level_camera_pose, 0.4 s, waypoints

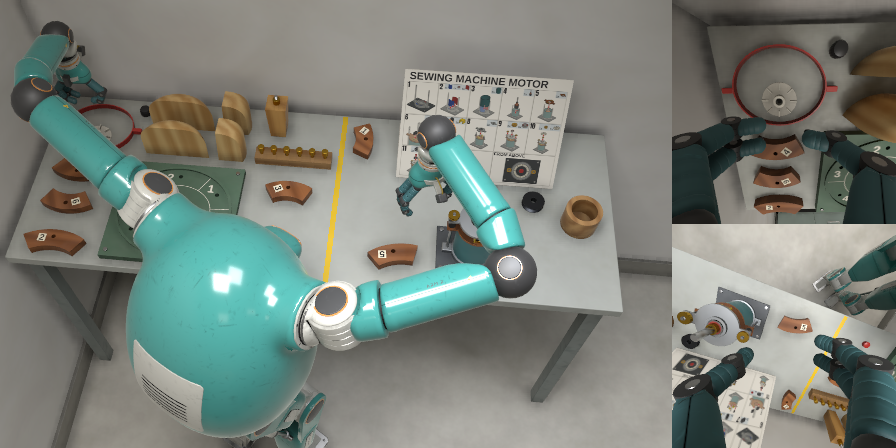R 181 1361 898, 0 100 -1, -96 0 -29, 67, tips 0 -43 146, 12 41 147, -12 41 147. L -683 1517 1330, 0 100 0, 98 0 -17, 35, tips 0 26 129, 12 -25 131, -12 -26 131. Base. Camera 1668, -1 85 53, 100 1 0
R545840475500600499404500471067t500500500i500500500m500500500 L329879582500600500598500483035t500500500i500500500m500500500 B500500500

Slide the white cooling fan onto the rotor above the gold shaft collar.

R545840475500600499404500471066 L326910582500600500593500464034m500501500
